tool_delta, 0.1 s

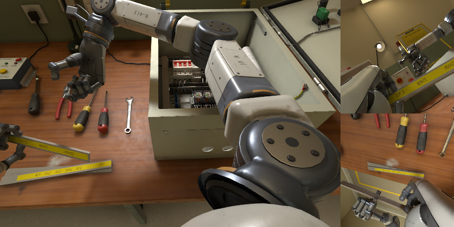R -252 295 297, -48 1 -87, 1 100 0, 28, tips 16 17 107, 16 77 108, 6 44 74, -10 40 66, -21 39 60. L -335 364 218, 29 45 84, -14 89 -42, 10, tips 17 -29 107, 18 -63 108, 6 -45 63, -10 -43 56, -22 -42 51. Camera 1280, 0 79 62, 100 0 0

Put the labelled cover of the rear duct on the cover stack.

R500500500500500500499t500500500i500500500m500500500r500500500l500500499 L499512503486496497490t501495497i502509496m500500500r500501500l500500500
